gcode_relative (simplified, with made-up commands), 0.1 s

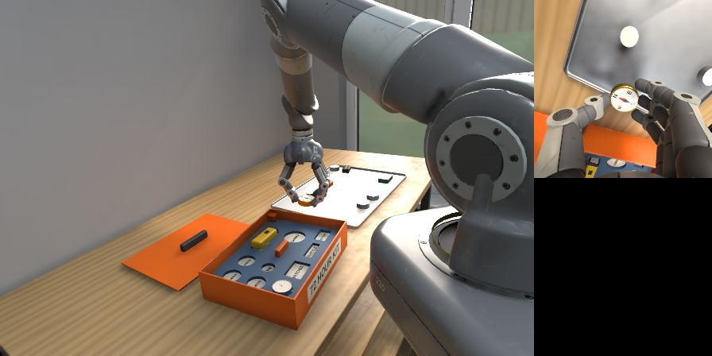R 72 -676 60, 0 0 -100, -93 37 0, 45, tips 0 -33 175, 30 28 177, 0 35 179, -30 27 177. Base. Camera 315 243 484, -13 -93 -35, -98 18 -9

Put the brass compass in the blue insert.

G91 G1 X7.7 Y17.5 Z9.5 A0.1 B0.1 C2.5 S30.2
M100 (thumb) 0.0 -1.2 0.6
M100 (index) 0.0 1.0 0.4
M100 (middle) 0.0 0.9 0.5
